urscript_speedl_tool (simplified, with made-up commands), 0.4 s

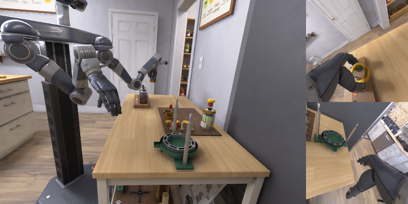R -170 197 552, 0 100 0, 82 0 -57, 96, tips 15 -12 123, 21 106 124, 4 106 125, -13 107 122, -28 104 102. L 12 190 1378, 0 100 0, 31 0 -95, 64, tips 15 -6 125, 24 -85 125, 6 -84 125, -10 -43 56, -22 -42 51. Base. Camera 406, 1 28 96, 100 -5 0

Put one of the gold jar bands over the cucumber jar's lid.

right: speedl(in_tool([0.000, 0.000, 0.000, 0.00, 0.00, 0.00]), a=5)
right: rq_move(0)
right: set_thumb([0.000, 0.000, 0.000])
right: set_index([0.000, 0.000, 0.000])
right: set_middle([0.000, 0.000, 0.000])
right: set_ring([0.000, 0.000, 0.000])
right: set_little([0.000, 0.000, 0.000])
left: speedl(in_tool([-0.105, -0.197, -0.020, 0.00, -0.01, -0.81]), a=5)
left: rq_move(125)
left: set_thumb([0.000, 0.000, 0.000])
left: set_index([0.000, 0.000, 0.000])
left: set_middle([0.000, 0.000, 0.000])
left: set_ring([0.000, 0.000, 0.000])
left: set_little([0.000, 0.000, 0.000])
set_base([0.000, 0.000, 0.000])
